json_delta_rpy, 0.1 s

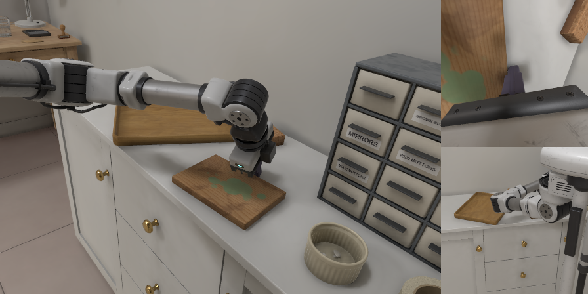R 506 -526 19, 40 -26 -88, 74 -47 48, 0. Camera -108 -373 427, 86 -10 -49, -6 -99 9

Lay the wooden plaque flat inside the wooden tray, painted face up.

{"arm": {"position": {"x": -6.8, "y": 8.4, "z": -0.5}}}
